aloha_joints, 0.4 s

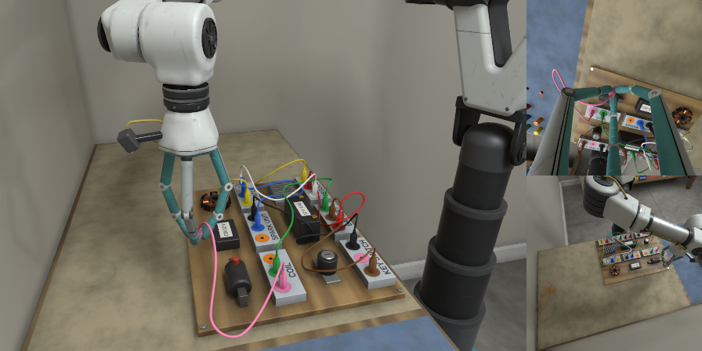R joints 94 29 -108 75 -84 75 -15, 603 -103 121, 2 -1 -100, -51 -86 0, 7, tips 0 -10 198, 7 5 199, -10 4 199. Torso joints 461. Base. Camera 785 384 474, -48 -76 -44, -85 53 0
[1.643, 0.510, -1.891, 1.311, -1.458, 1.303, -0.258, 0.04, 0.000, -0.010, 0.198, 0.007, 0.005, 0.199, -0.010, 0.004, 0.199, 0.461, 0.000, 0.000, 0.000]

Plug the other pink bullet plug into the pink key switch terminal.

[1.638, 0.671, -1.873, 1.659, -1.473, 1.176, 0.465, 0.00, 0.000, 0.001, 0.194, -0.007, -0.005, 0.193, 0.007, -0.007, 0.191, 0.461, 0.000, 0.000, 0.000]
